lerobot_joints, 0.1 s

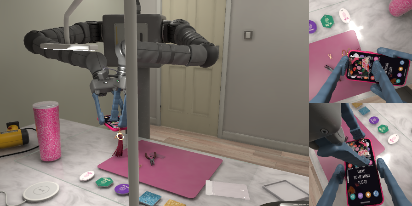R joints 83 24 -102 105 66 -59 -112, 565 66 137, 44 43 -79, 70 -71 0, 80. L joints 72 29 -75 88 -139 101 -22, 607 99 144, 14 -15 -98, -72 -69 0, 59. Camera 1478 416 446, -95 -20 -25, -21 98 0
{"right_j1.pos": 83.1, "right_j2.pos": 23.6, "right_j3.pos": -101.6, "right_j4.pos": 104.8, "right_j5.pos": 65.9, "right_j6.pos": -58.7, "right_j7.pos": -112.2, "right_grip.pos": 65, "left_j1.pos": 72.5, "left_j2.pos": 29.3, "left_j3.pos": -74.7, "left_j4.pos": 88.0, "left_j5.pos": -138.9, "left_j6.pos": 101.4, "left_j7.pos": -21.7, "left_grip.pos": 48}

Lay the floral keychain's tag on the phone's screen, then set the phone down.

{"right_j1.pos": 83.2, "right_j2.pos": 23.7, "right_j3.pos": -101.6, "right_j4.pos": 105.0, "right_j5.pos": 65.8, "right_j6.pos": -58.8, "right_j7.pos": -112.1, "right_grip.pos": 57, "left_j1.pos": 73.0, "left_j2.pos": 29.6, "left_j3.pos": -74.6, "left_j4.pos": 88.4, "left_j5.pos": -138.7, "left_j6.pos": 101.9, "left_j7.pos": -21.8, "left_grip.pos": 48}
